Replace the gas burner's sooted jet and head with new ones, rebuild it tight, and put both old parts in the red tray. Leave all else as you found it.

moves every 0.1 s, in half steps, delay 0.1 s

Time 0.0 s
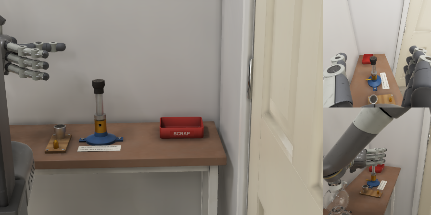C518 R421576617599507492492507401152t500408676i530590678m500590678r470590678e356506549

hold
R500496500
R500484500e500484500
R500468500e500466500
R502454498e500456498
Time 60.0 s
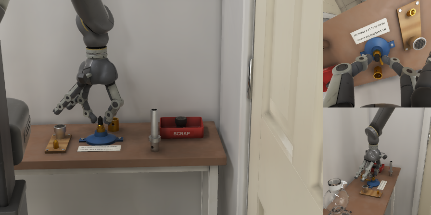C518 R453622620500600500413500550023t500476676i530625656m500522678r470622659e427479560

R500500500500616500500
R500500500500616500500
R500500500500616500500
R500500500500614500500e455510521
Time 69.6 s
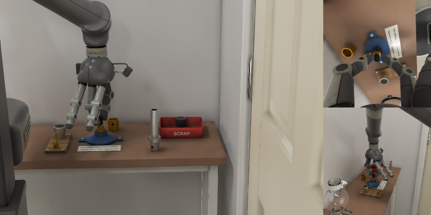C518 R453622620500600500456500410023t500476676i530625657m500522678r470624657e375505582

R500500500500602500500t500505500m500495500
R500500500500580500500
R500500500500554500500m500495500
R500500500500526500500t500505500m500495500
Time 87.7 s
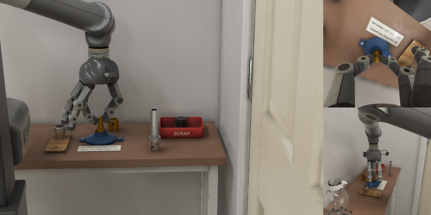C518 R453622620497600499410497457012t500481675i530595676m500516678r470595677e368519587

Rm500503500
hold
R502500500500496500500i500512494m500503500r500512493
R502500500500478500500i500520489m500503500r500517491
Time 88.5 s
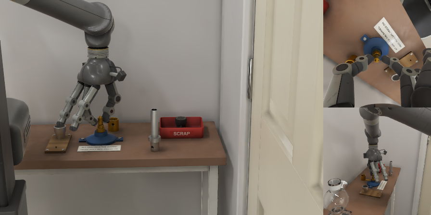C518 R453623620498600498438497422022t500477676i530617663m500521678r470616664e371514586

R500500498500388500500r500506495
R502500498500388500500
R502500500500388500500i500501499r500501499
R500498500500388500500r500502498
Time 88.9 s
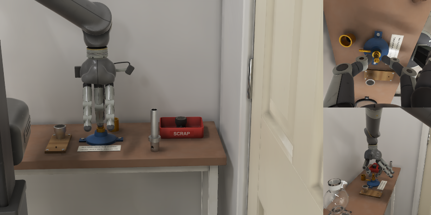C518 R453623620500600497519497402022t500476676i530624658m500522678r470623659e379502582

R500498500500388500500
R500498500500388500500
R500500500500388500500r500503497
R500500500500390500500
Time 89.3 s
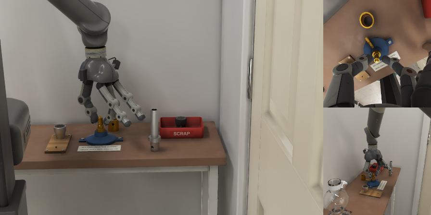C518 R453623620502600498587497451022t500476676i530624657m500522678r470623659e388492577

R500500500500388500500
R500500500500388500500e545472479
R500498500500388500500
R500498500500388500500
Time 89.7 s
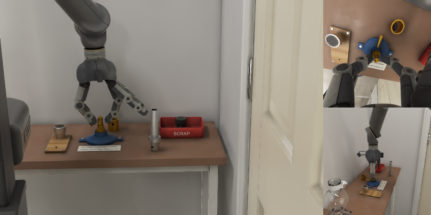C518 R453623620503600501594497535022t500476676i530624657m500522678r470623659e398485572

R500498500500390502500
R500500500500390502500
R500500500500388500500
R498500500500388500500
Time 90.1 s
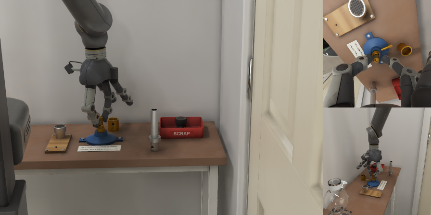C518 R453623620501600503534497594022t500476676i530624657m500522678r470623659e410480567

R500500500500388500500
R500500500500388500500
R500500500500388500500
R500498500500390500500e537500487
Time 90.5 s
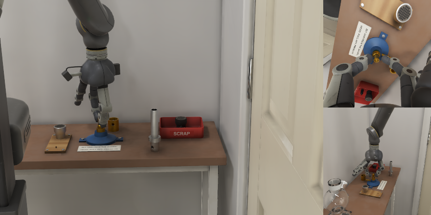C518 R453622620499600503450497587022t500476676i530624657m500522678r470623659e421478562

R500500498500388500500
R500500500500388500500
R500500500500388500500
R500500500500388500500
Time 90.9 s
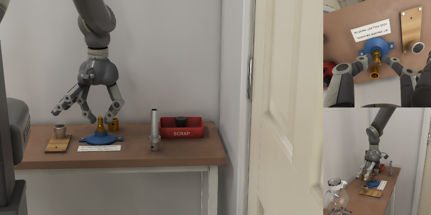C518 R453622620498600502402497518022t500476676i530624657m500522678r470623659e429479559

R498500498498392502500t500504500m500497500r500502498
R500500498498416500500t500505500m500496500
R500500500500442500500t500505500m500496500
R500500502500470500500t500505500m500496500
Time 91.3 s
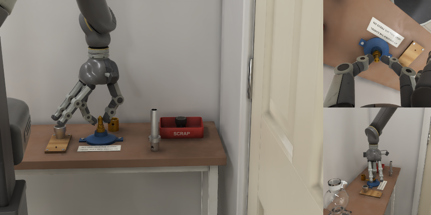C518 R453622620497600499414497449017t500479676i530624657m500519678r470622660e437480557

R500500500t500501500m500496500
Rt500499500m500496500
Rt500499500m500496500
R500500500500504500500m500499500
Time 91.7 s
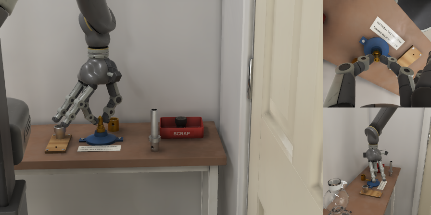C518 R453622620498600498419497442012t500480676i530624657m500515678r470621660e438480556

R500500500500522500500t500509497i500497502m500490496r500502498
R500500500500546500500t500517493i500493506m500478489r500498502
R500500500502576500500t500523489i500493506m500469483r500494505e474494509
R500500500502600500500i500492506m500470484r500492506
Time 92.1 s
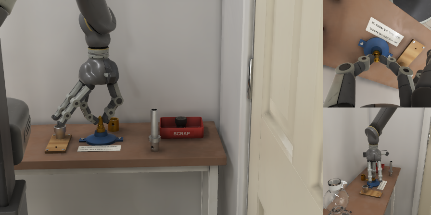C518 R453623620497600499407497464008t500482675i530620660m500513677r470620661e437480557

R500498500500612500500t500521490i500492506r500491506
R500498500500614500500i500492506r500493505
R500498500500612500500i500492505r500492505
R500498500500612500500t500520491i500492505r500492505
